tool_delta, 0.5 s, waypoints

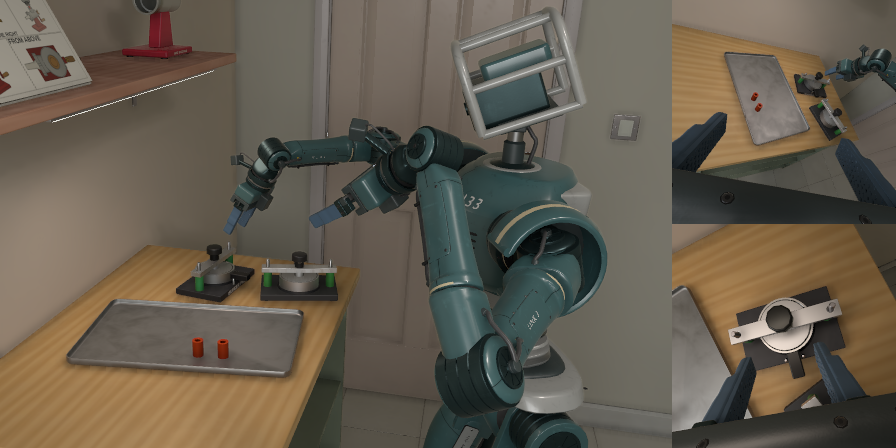R -219 568 1590, -44 89 14, 38 4 92, 59. L 20 328 1045, -58 54 61, 57 -26 78, 110. Base. Camera 737, 1 33 94, 100 -4 0

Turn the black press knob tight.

done
